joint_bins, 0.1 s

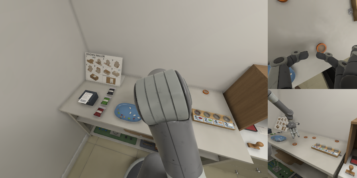R joints -74 32 -50 115 3 54 106, 484 204 87, 7 -19 -98, -27 -95 16, 22, tips 0 -24 158, 30 125 157, 0 22 160, -30 125 157. Torso joints 695. Base. Camera 10 195 764, 60 33 -73, 48 -88 0

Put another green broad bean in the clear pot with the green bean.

118 130 128 126 126 131 138 37 128 128 128 128 128 128 128 128 128 128 128 128 128 128 128 128
